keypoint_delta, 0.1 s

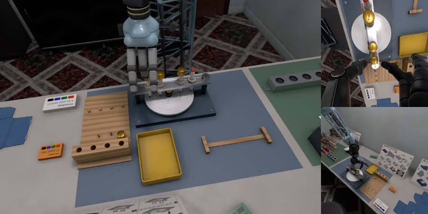R -71 441 538, 0 100 -4, -2 -4 -100, 38, tips 0 -32 176, 30 106 171, 0 29 178, -30 106 171. Base. Camera 620, -4 77 64, 100 6 0

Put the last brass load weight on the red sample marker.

R495483490492500507506501498t500499500i500516489m500502500r500516489
